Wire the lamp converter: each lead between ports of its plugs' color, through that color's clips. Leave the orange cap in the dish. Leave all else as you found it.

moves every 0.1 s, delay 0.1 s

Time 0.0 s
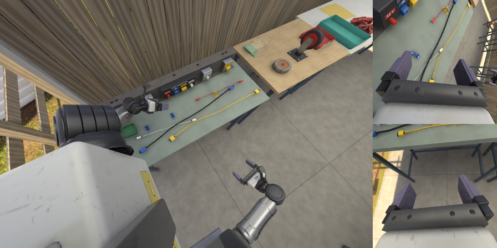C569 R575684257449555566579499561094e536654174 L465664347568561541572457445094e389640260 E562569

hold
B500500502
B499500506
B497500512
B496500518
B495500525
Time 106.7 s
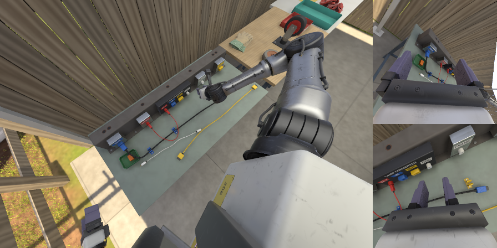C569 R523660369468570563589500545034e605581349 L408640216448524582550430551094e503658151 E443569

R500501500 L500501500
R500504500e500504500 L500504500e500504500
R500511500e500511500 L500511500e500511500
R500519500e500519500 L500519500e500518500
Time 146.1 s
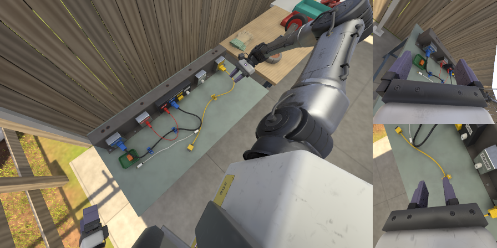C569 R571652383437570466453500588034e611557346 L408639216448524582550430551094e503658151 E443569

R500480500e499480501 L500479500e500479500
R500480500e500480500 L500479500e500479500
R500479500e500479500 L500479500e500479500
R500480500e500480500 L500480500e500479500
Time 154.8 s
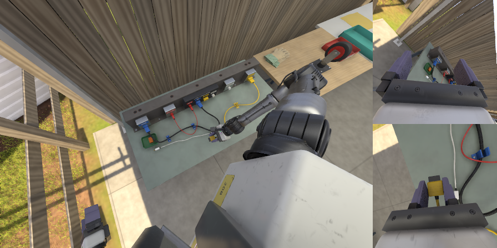C569 R543699305446584489481501598033e618600333 L408640216448524582550430551094e503658151 E443569

R503501517502519492500
R503501518501519493500
R504501521500519493500
R506501523500519494500
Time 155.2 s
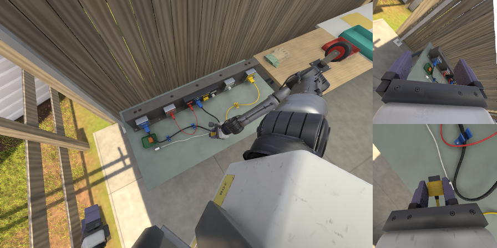C569 R544700311453588502505501600033e619600332 L408640216448524582550430551094e503658151 E443569

R506500526500519497500
R506500527500519499500
R507500529501520501500
R507500531501520503500
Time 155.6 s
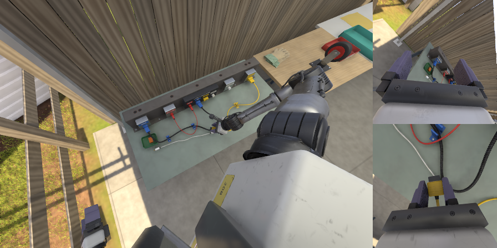C569 R547700324457589516536500593033e621599330 L408640216448524582550430551094e503658151 E443569

R507500532502519505500e513504483
R506500535504518506500e515507478
R506499536505518507500
R505499538506518508500
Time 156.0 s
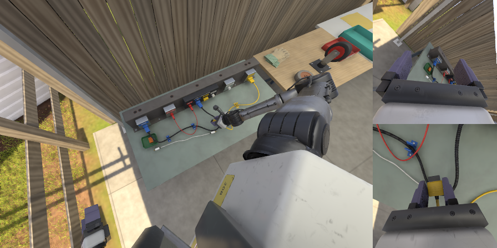C569 R550700339456584532559500581033e626602322 L408640216448524582550430551094e503658151 E443569

R504499540507518508500
R502499541507518507500
R499502544506518506500
R496506546506518505500
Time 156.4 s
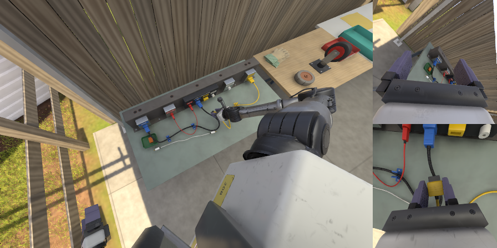C569 R551700354458577548575500566033e628610314 L408640216448524582550430551094e503658151 E443569

R492514544505517503500
R490521540504515502500e475538493
R489522534502511501500e474533497
R490518526501507500500e477523503
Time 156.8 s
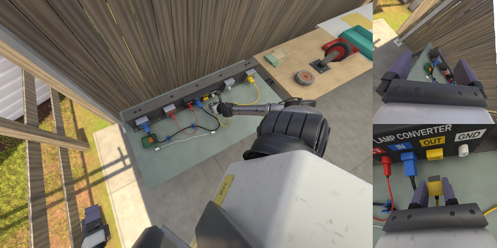C569 R547707371467572561588500548033e619624311 L408640216448524582550430551094e503658151 E443569

R492510519
R494504512500501500500
R497501506
R499500502
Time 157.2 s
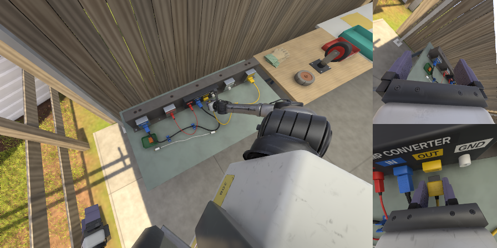C569 R544710377468572562589500545033e614627314 L408640216448524582550430551094e503658151 E443569

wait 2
R500500500
hold
R498500503
R497499506499501499500
R495499510498501499500
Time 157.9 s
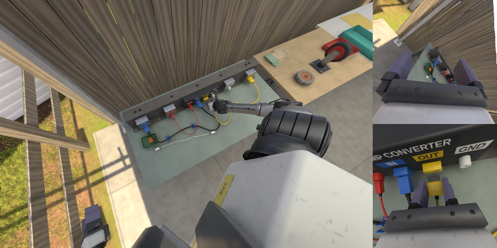C569 R544710377469572562589500545033e613627315 L408640216448524582550430551094e503658151 E443569

R494499512
R493500512
R492500515
R491500518
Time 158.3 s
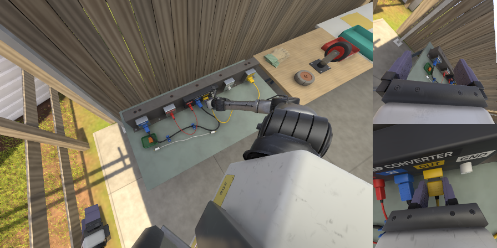C569 R542710381470574560589500545033e610626320 L408640216448524582550430552094e503658151 E443569

R489500521
R490500520
R491499518
R494499514
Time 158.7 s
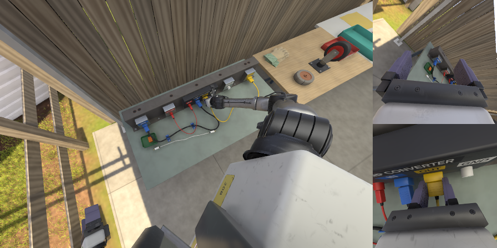C569 R541710382470575559589500545033e609624323 L408641216448524582550430552094e503657151 E443569

R496499508
R499499503
R500499499
R501499498
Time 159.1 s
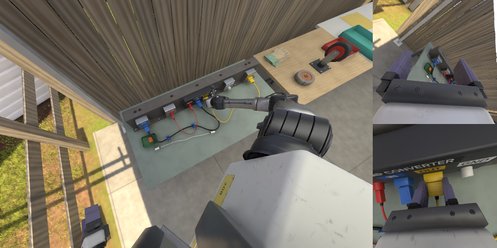C569 R542710382470574560589500545033e610625320 L408640216448524582550430551094e503658151 E443569

hold
hold
R500499498501500501521
R500499499
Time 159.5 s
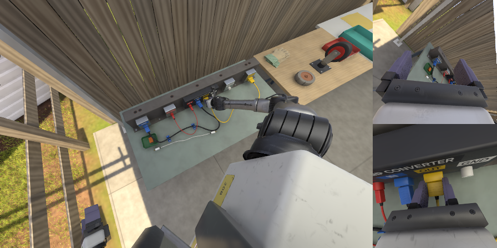C569 R542710382470574560589500545033e610626319 L408640216448524582550430551094e503658151 E443569

hold
hold
hold
hold
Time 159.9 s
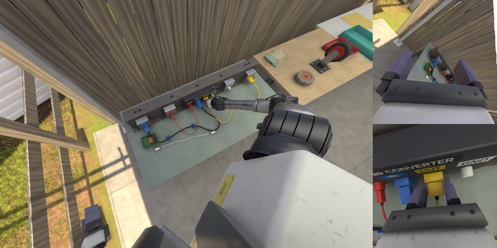C569 R542710382469573561589500545048e611626319 L408640216448524582550430551094e503658151 E443569

hold
hold
R501491498
R502481496500501500500
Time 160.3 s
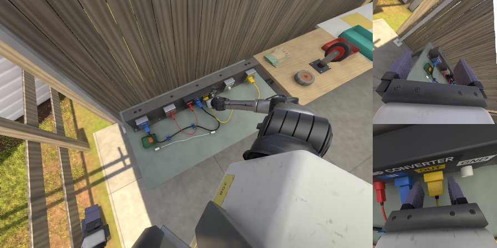C569 R542709381469573561589500545054e611625319 L408640216448524582550430551094e503658151 E443569

R503475493500503500500
R504476489500505500500e514489496
R504484484500509500500e511500487
R503491480500513500500e506511480
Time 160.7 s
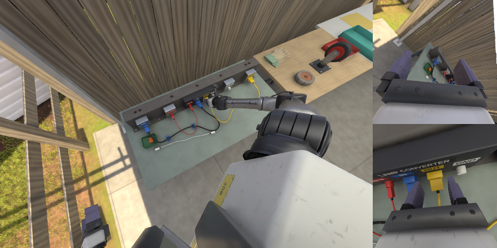C569 R543700377474573563592500538054e617621318 L408640216448524582550430551094e503658151 E443569

R502497479500517500500e501520475
R502500479500519500476
R502502478500520500500
R502501477501520500500
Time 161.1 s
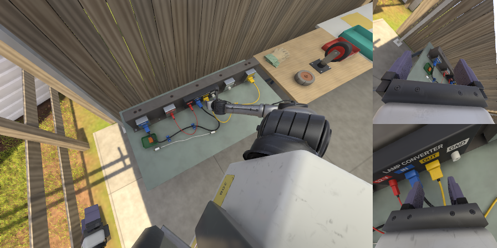C569 R544699369488573567599500517054e616630307 L408640216448524582550430551094e503658151 E443569

R501501477501520500500
R502501477501519500500
R502500478501519500500
R502500477500519500500
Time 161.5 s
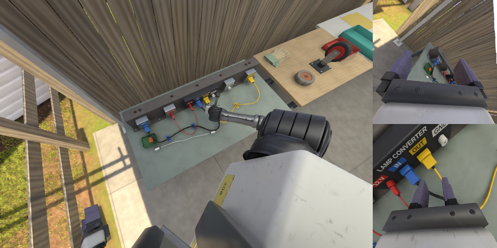C569 R545699358510572568599500485030e611639296 L408640216448524582550430551094e503658151 E443569

R501500477500519500500
R502500477500519499500
R502500477501519499500e480517473
R502500477501520500500
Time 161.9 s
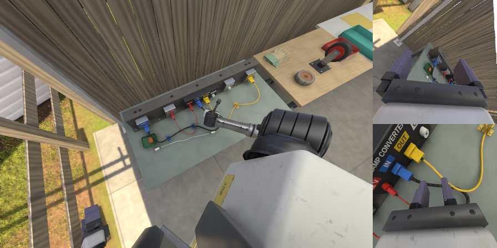C569 R546699349529572563591500459030e604646285 L408640216448524582550430551094e503658151 E443569

R502501476500520500500
R502500477500519500500
R501500477500519499500
R501501476500519499500
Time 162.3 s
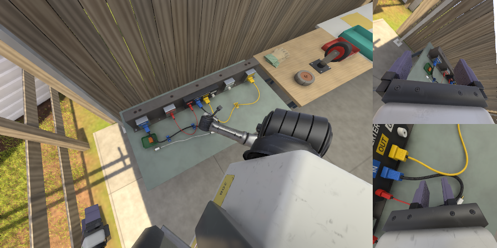C569 R547699340543572555578501438030e596652276 L408640216448524582550430551094e503658151 E443569

R501502475500520499500
R502503475500520500500
R502506474501520500500
R501509475501519499500e474508472
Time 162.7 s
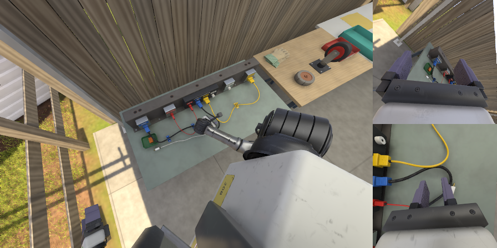C569 R547700329558571539555501416030e588655267 L408640216448524582550430551094e503658151 E443569

R500512476500519499500e469508468
R500515477500518500500e467506468
R501516482500514500500e471503473
R501515487500510499500e479501483
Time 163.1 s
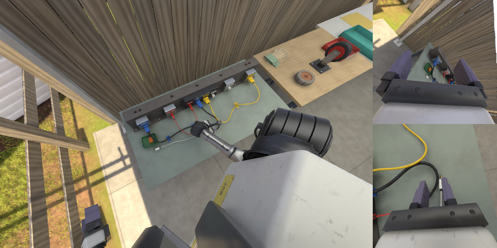C569 R547705320566571524534501406030e575658254 L408640216448524582550430551094e503658151 E443569

R500512493500505499500
R500509498500502500500
hold
R500501500
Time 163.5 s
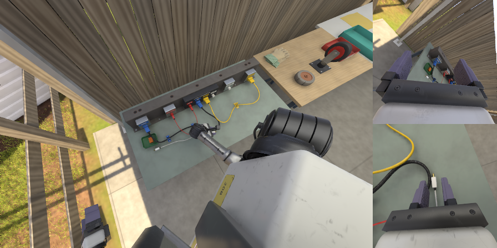C569 R547710317568571520527500404030e572658253 L408640216448524582550430551094e503658151 E443569

hold
hold
R499508499
R498517499500501500500
R498521498
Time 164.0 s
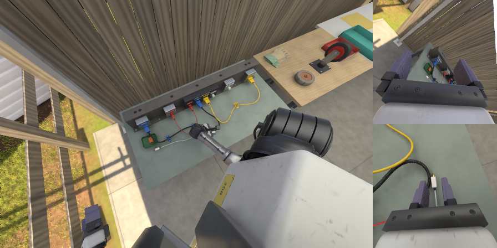C569 R547713317568571519527500404030e571658253 L408640216448524582550430551094e503658151 E443569

R500520499
R501517499
R501513500
R501507498
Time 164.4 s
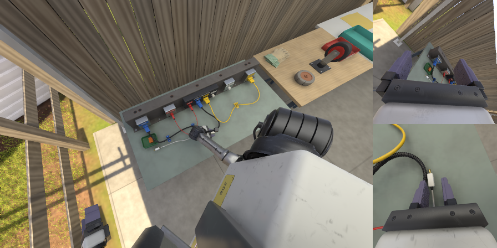C569 R547720317568570519527500404030e570659255 L408640216448524582550430551094e503658151 E443569

R502503495
R503501491
R503500490
R502500491
